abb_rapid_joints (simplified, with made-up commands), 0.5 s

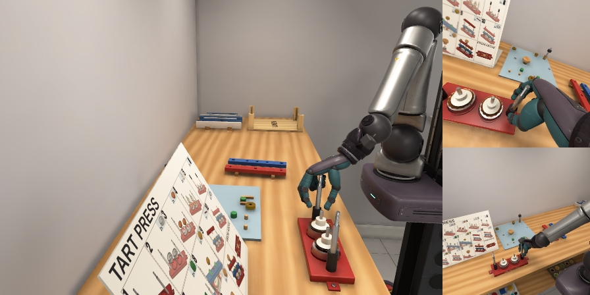R joints -56 3 -5 132 -71 27 128, 360 265 73, 9 31 -95, 98 -18 4, 29, tips 14 25 124, 24 69 125, 6 70 125, -10 43 56, -22 41 51. Torso joints 564. Base. Camera 540 1051 488, 8 -94 -32, -100 -9 0
MoveAbsJ [-56.1,3.1,-5.0,132.0,-70.6,26.9,127.9], v10, fine, tool0;
g_MoveTo 29.3;
Set_thumb [14.2,24.8,124.2];
Set_index [24.5,68.5,125.1];
Set_middle [5.6,69.7,124.8];
Set_ring [-10.1,42.6,56.5];
Set_little [-21.9,41.3,51.4];
Set_torso [564.5];
Set_base [0.0,0.0,0.0];

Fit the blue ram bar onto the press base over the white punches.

MoveAbsJ [-56.2,-9.6,-5.0,121.8,-42.9,42.1,95.0], v200, fine, tool0;
g_MoveTo 64.1;
Set_thumb [15.0,7.2,124.0];
Set_index [24.1,86.3,124.8];
Set_middle [6.6,86.0,124.9];
Set_ring [-10.1,40.6,63.5];
Set_little [-21.7,39.6,57.5];
Set_base [0.0,0.2,0.0];
